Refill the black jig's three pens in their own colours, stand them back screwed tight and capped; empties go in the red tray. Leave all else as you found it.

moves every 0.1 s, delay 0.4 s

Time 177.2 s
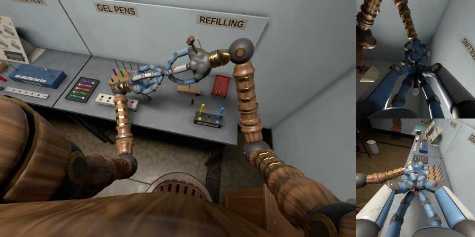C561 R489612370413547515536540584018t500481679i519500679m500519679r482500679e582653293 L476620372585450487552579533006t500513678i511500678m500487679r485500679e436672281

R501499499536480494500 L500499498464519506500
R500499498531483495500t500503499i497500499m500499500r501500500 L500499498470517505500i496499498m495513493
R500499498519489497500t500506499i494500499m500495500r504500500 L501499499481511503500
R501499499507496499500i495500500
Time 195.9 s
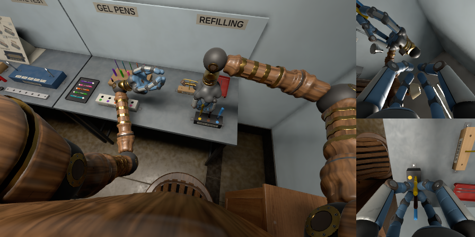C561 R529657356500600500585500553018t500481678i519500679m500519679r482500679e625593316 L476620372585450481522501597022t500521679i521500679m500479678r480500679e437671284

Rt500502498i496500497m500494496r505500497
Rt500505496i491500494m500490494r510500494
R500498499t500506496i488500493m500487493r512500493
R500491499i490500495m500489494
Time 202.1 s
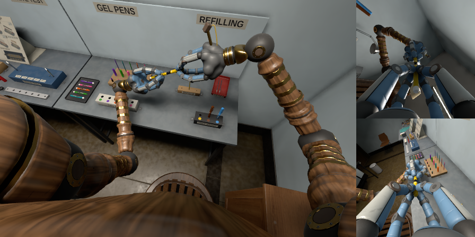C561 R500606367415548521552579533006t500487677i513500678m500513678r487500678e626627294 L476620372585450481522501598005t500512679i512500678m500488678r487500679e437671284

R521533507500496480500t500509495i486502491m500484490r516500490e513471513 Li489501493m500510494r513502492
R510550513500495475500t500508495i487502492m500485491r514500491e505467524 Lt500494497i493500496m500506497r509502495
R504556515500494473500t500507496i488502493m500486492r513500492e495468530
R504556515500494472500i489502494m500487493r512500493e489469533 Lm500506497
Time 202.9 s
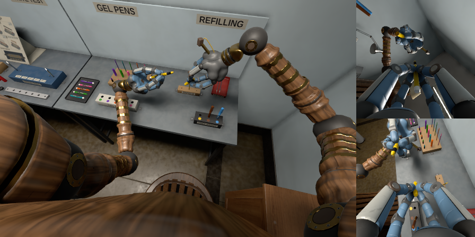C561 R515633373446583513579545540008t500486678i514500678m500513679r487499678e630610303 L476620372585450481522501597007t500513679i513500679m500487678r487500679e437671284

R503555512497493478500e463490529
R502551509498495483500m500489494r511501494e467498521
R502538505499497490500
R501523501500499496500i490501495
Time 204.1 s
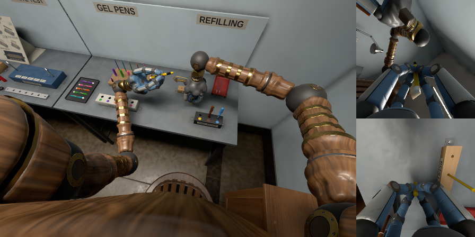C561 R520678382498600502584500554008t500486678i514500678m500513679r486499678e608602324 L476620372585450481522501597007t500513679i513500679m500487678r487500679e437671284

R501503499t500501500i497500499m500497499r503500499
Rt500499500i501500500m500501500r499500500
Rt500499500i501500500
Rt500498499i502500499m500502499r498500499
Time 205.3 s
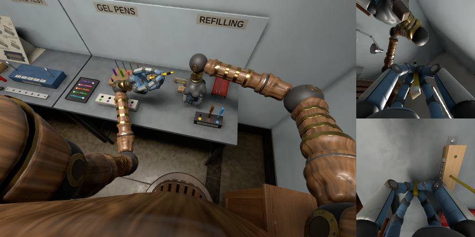C561 R520681382500600501584499554019t500481678i520500678m500520679r481499678e607603324 L476620372585450481522501597007t500513679i514500679m500487678r487500679e437671284

R500463498501501502500e506483504
R498449497501504505500e511482501
R496443492501509512500e520491492
R492443487502514520500e528506481
R491445485501518525500e530519473
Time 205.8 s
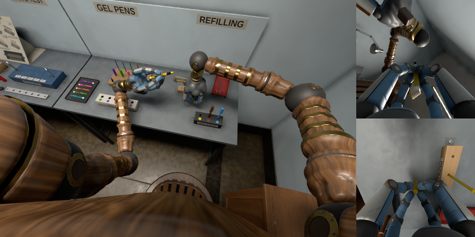C561 R520674382500600502584499554020t500480679i520500679m500520679r480500678e609598325 L476620372585450481522501597007t500513679i514500679m500487678r487500679e437671284

R489447484499519528500e526528469
R488448484497518529500e520533468
R488449484495517530500e515536467
R487450484494516531500e509538468
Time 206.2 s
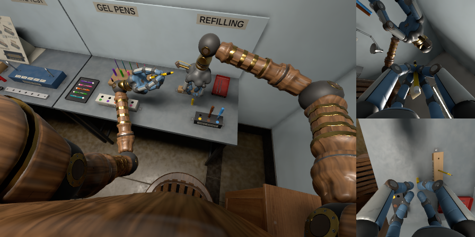C561 R516649379478597507590517539020t500480679i520500679m500520679r480500678e620599317 L476620372585450481522501597007t500513679i514500679m500487678r487500679e437671284

R486450484492515531500e502540470
R485453485491513530500e494540474 Lt500493496i493502497r510501495
R483460487491511527500e488538478
R481479493494507518500e486527488
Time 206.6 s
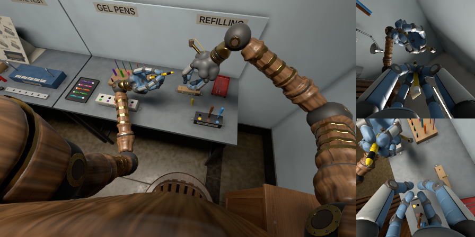C561 R509623372438577515578561510020t500480679i520500679m500520679r480500678e627613304 L476620372585450481522501597007t500513679i514500679m500487678r487500679e437671284

R481496499497503509500
R487502500
hold
hold
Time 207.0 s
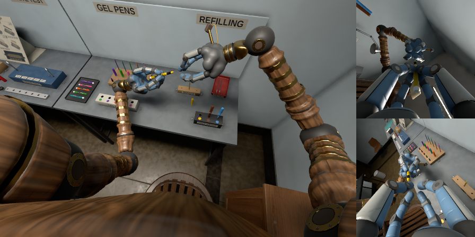C561 R502607367418554519553584492020t500480679i520500679m500520679r480500678e624627296 L476620372585450481522501597007t500513679i514501679m500487678r487500679e436671284

hold
hold
R496502500500500501500
R491505501
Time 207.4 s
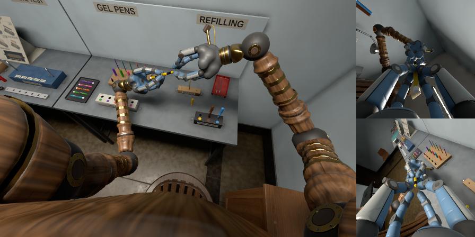C561 R498607367416550519549587490020t500480679i520500679m500520679r480500678e622629296 L476620372585450481522501597007t500513679i514501679m500487678r487500679e437671284

R485508502501500501500
R482510503
R485509502
R490506501501501501500t500503500i498500500m500497500r502500500
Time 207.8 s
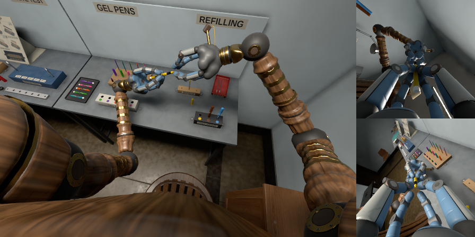C561 R497608368415549519548587490020t500480679i520500679m500520679r480500678e620630296 L476620372585450481522501597007t500513679i514501679m500487678r487500679e437671284

R495503499t500505500i496500500m500495500r504500500 Li492500496m499506497r509502495
Rt500505500i496500500m500495500
Rt500505500i495500500m500495500r504500500
Rt500505500i495500500m500494500r504500500
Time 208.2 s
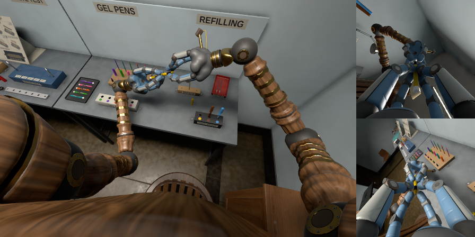C561 R490612369415548519547588490020t500480679i520500679m500520679r480500678e616633297 L476620372585450481522501597007t500513679i514501679m500487678r487500679e437671284

Rt500506500i495500500m500494500r504500500
R500499499t500500499i495500500m500499499r505500500
Rt500504498i496500498m500494497r503500499
Rt500507496i492500495m500490494r507500496
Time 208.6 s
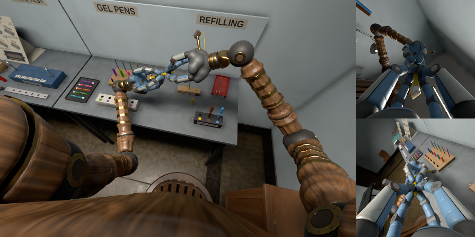C561 R489613369414548520547588491009t500486679i515500679m500515679r485500679e616634296 L476620372585450481522501597007t500513679i513500679m500486679r487500679e437671284

Rt500510494i488500492m500486492r511500492
R500499499502498500500r511500493 L500499499498501500500
R500499499512493497500t500509495e504495502 L500499499487507502500
R501499499525487494500i490500494 L500499499475514506500
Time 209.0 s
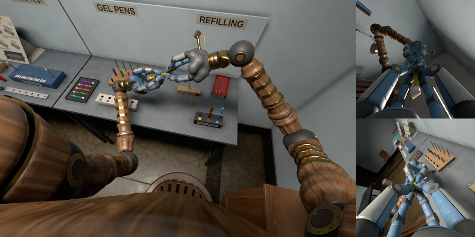C561 R489612369414548520547588491007t500487680i513500680m500514680r486500680e616634296 L476620372585450481522501598007t500513679i513500679m500486679r487500679e437671284

R501499499533482492500m501487493 L500499498468518508500
R501499499537479491500e507492502 L500499498463520509500t500492495i491501495m500508495r511502494
R501499498539478491500i491498495m503487493r511502494 L500499499461522509500t500491495i490501494m499510494r512502493
R501499498540478491500e507492501 L500499499461522509500i489501494r513502493
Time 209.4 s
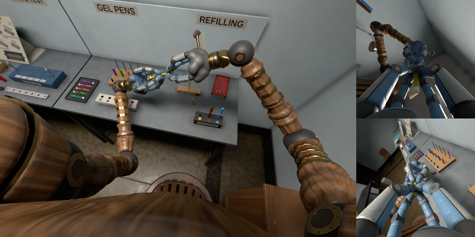C561 R489612369414548520550587506005t500488679i512500678m498513679r487499678e617632297 L476620372585450482529515594007t500513679i513500679m500486679r487500679e437671284

R500499499539478491500 L499499499461522509500
R500499499539478491500 L499499499461522509500
R501499498539478491500e506492502 L500499499461522509500
R501499498539478491500i491497495m504487493r511503494 L500499499461522509500
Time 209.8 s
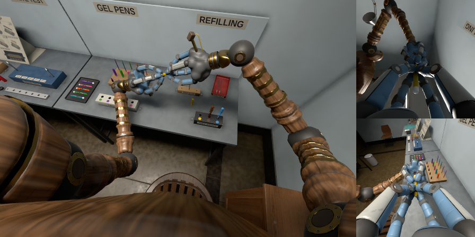C561 R489613369414548520548559565005t500488679i512501678m498513679r487499678e620629297 L476620372586452483549566557007t500513679i513500679m499487678r487500679e436671283

R501499499540478491500 L500499499461522509500e494499503
R501499499540478491500 L499499499461521509500
R500499499539478490500e506491503 L499499499461521509500
R500499499539478490500 L500500499461522509500
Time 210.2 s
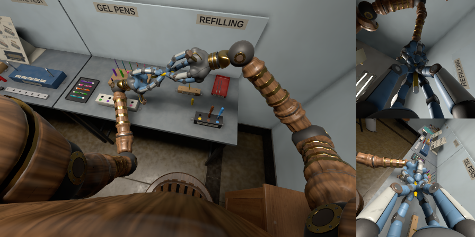C561 R489612369414548520524502597005t500488679i512501678m498513679r487499678e623626298 L476620372587453483546588492007t500513679i513500679m499487678r487500679e436671284

R501499499539478491500e506492502 L500500499461522509500
R501499498539478491500 L500499499461522509500
R501499498539479491500 L500499499461522509500
R500499499539479491500e504493501 L500499499461522509500
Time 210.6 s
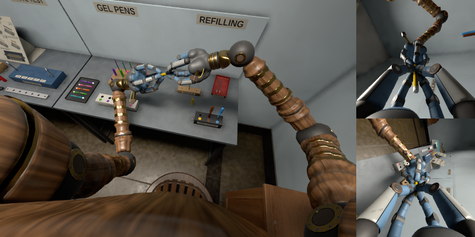C561 R489612369415548520483438577005t500488679i512500679m499513679r487500678e625623299 L476620372587455481517564425007t500513679i513500679m499487678r487500679e434671285

R500499499540478491500 L500499499461522509500
R501499499540478491500 L500499499461522509500
R501499499539478491500e504493502 L500500499461521509500
R501499498539478490500 L500500499461521509500m500509495
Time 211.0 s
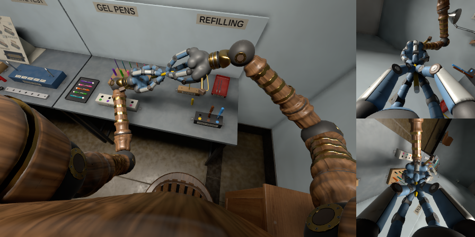C561 R489612369414547520456412520005t500488679i512500678m499513679r487500678e627620299 L476620372587455479481509402007t500513679i513500679m499487678r487500679e433671286

R501499498539479490500 L500500499460522509500
R500499498539479491500e503495501 L500499499460522509500
R500499499539478491500 L500499499461522509500
R501499499540478491500e503495501 L500500499461522509500
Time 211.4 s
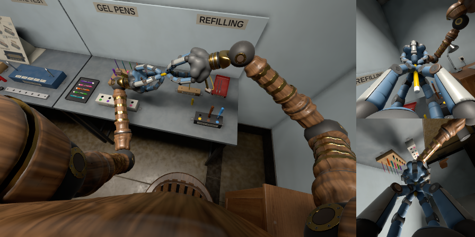C561 R489612369414548520449429452005t500488679i512500679m499513679r487500678e629617299 L476620372586454478454450427007t500513679i513500679m499487678r487500679e432670286

R501499499540478491500 L500500499461521509500
R500499498539478491500 L500500498461521509500
R500499498539478491500i490497495r510503494e502495501 L499500498461522509500
R500499499537480492500 L500500499463521509500
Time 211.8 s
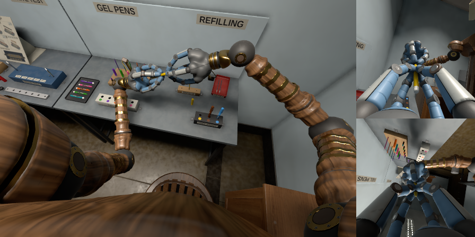C561 R489612369414548520463471411005t500488679i512500679m499513679r487500678e630615300 L476620372585452477448417479007t500513679i513500679m499487678r487500679e432670287

R501499499533482493500 L500499499467518508500
R501499498524487494500t500504498i495499497m501493497r505501497e502496501 L500499499477513505500
R500499498511494497500t500501500i500501500m499500500r500499500 L500499498490506502500
R500499499t500499500i501500500m500501500r499500500
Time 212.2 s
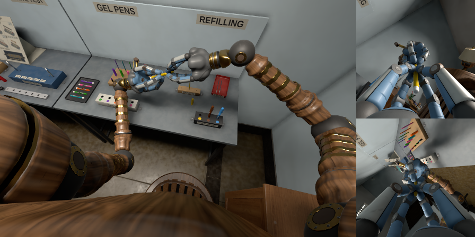C561 R489612369414547520496532405005t500488679i512500679m500513679r487500678e631613300 L476620372584451478464418545007t500513679i513500679m499487678r487500679e432671286

Rt500499500i502500500m500501500r499500500 Lt499492496i491500496m500507497r511502494
Rt500498499m501502499r498500499 Lt499493496i493500496m500505497r509502495
Rt500497499i503500499m501503499r497500499 L500499499r510502495
Rt500495499i504500499m501505499r495500500
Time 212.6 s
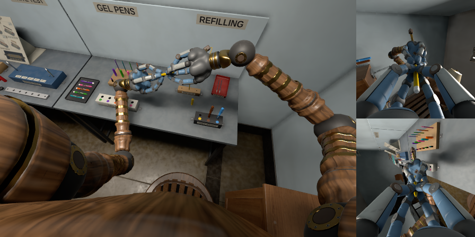C561 R490612369414548520513557419007t500487680i513500679m499514680r486500679e632612300 L476620372584450479478433571007t500513679i513500679m499487678r487500679e432671285

Rt500496500i504500500m500504500r496500501
Rm500502500r499500501
hold
hold
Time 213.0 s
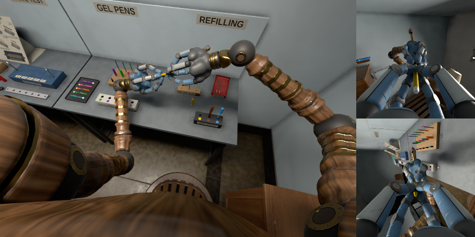C561 R490612369414548520513557419012t500484679i515500678m500516679r484500678e632612300 L476620372584450479478433571007t500512679i513500679m500486678r487500679e432671285

hold
R500499499488507503500 L500499499512493498500
R500499499474514506500 L500499499526485495500
R500500498466518508500e498503500 L500499499534482493500
R500500498463521509500 L500499499537480492500t499493496i491501495m500508496r512502493
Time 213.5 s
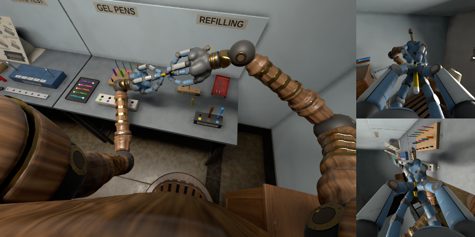C561 R490612369414548520513557419018t500481679i518500679m500519679r482500679e632612300 L476620372584450479478433571007t500512679i513500679m500486678r487500680e432671285

R500499499461522509500 L500499499538479492500t499492495i490501494m500509495r513502492
R500498499461522509500e497503501 L500499498539478492500i489501494m500510495
R500499499461521508500 L500499499539478492500r513502493
R500500498461521509500 L500499499539479492500t499492496
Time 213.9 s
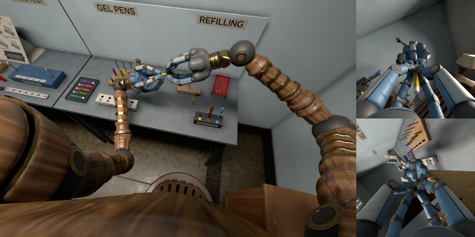C561 R490612369414547520480504402018t500481679i519500679m500519679r482500679e631614299 L476620372585452478455412516007t500512679i513500679m500486678r487500679e432670286

R500500499461522509500e497504500 L500499499539479492500t499492496
R500499499461522509500 L500499498539479492500
R500499499461521509500e497502501 L500499498539479492500
R500499499461521509500 L500499499539478491500
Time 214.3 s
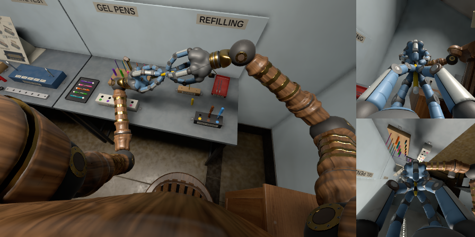C561 R490612369414547519456452424018t500481679i519500679m500519679r482500679e630616299 L476620372587455479450425457007t500513678i513500679m500487678r487500679e432670286

R500499499460522509500 L500499499539478491500
R500500498460522509500e496504500 L500499498539479492500
R500499498461521508500 L500499498539479493500
R500499499461521508500 L500500498539478492500
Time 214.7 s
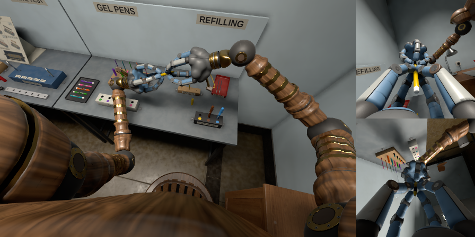C561 R490612369414547519449416482018t500481679i519500679m500519679r482500679e629618299 L476620372588456481466472410007t500513679i513500679m500487678r487500679e433671285

R500499499461522509500e496505500 L500500498539478492500
R500499499461522509500 L500499499539479492500
R500499498461521509500e496505499 L500499499539479492500
R500500499461521509500 L500499499539479492500
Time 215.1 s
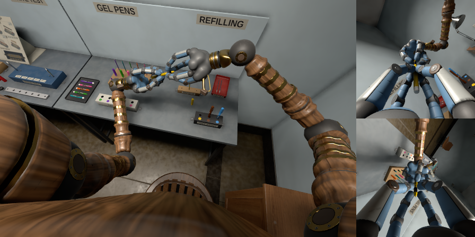C561 R490612369414548519470423556018t500481679i519500679m500519679r482500679e627620299 L476620372588455484503539408007t500513679i513500679m500487678r487500679e434671283

R500500499461522509500e496504500 L500500498539478492500
R500500499461522508500 L500500498539478492500
R500499498461522508500 L500499499539479492500
R500499498461522509500e495505499 L500499499539479492500
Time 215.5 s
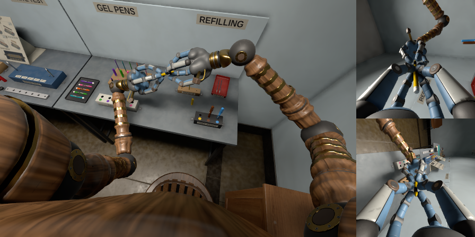C561 R490612369414547519499462593018t500481679i519500679m500519679r482500679e626622299 L476620372588454485531577445007t500513679i513500679m500487678r487500679e435672282

R499499499463520509500 L500500499537480492500
R500499499467518507500 L501500499533482493500
R500500499477513505500t500505500i496500500m500495500r505500500 L501500499523487495500
R500499499490506502500e500500500 L500499498510494498500
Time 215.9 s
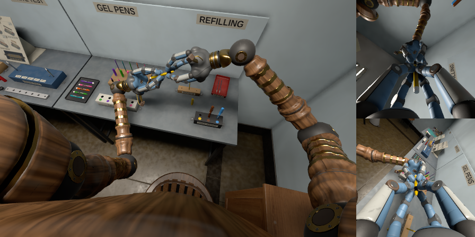C561 R490612369414548519536530588018t500481679i519500679m500519679r482500679e624624298 L476620372586451486551584518007t500513679i513500679m500487678r487500679e436672281

Rt500505500i495500500m500494500r505500500
R500499498500500500500t500505500i495500500m500494500r506500500 L500499499t499492496i491501496m500507496r511501494
Rt500501500i495500500m500494500r506500500 L500499499500500500500t499494497i493501497m500506498r510501495
Rt500502498i497500498m500496497r504500497 L500499499m500506497
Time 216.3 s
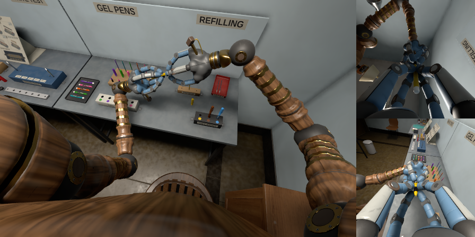C561 R490612369414548519546555570012t500485679i516500679m500516679r485500679e623626298 L476620372585450485550572548007t500513679i513500679m500487678r487500679e436672281

Rt500506496i492500495m500491494r508500494 Lt499493496r511501494
Rt500509495i488500492m500488492r511500492 Lr510501494
R500499499507496499500i489500493m500489493 L500499499493504501500
R501499499519489496500 L500499499481510504500i492500496
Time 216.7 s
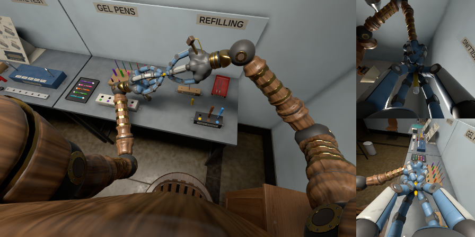C561 R490612369414548519546555570007t500486680i514500680m500513680r487500680e623626298 L476620372585450485550572548007t500513679i514500679m500486679r487500679e436672281

R501499499529484494500i490501494m499490494e504495502 L500499499471516507500i491500495m499507496
R500499499536480492500 L499499498465520508500i490500495m499508496r511502494
R501499499539479491500 L499499499462521508500t499492495i489501494m499509495r513502493
R501499498539478492500e504494501 L500499499461522508500m500510494
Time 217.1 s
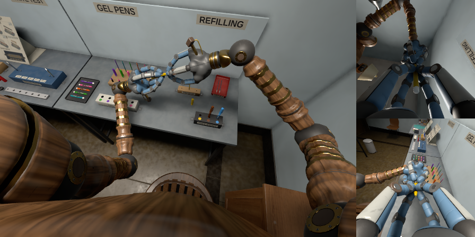C561 R490612369414548518541544580005t500488679i513499678m501512679r488500678e623625298 L476620372586451486551579534007t500513679i514500679m500486679r487500679e436672281

R501499498539478492500 L500499499461522508500
R501499499539478492500 L500499499461522508500
R500499499539478491500e503494502 L499499499461522508500m500509495r513501493
R500499499539478491500 L499500500461522509500
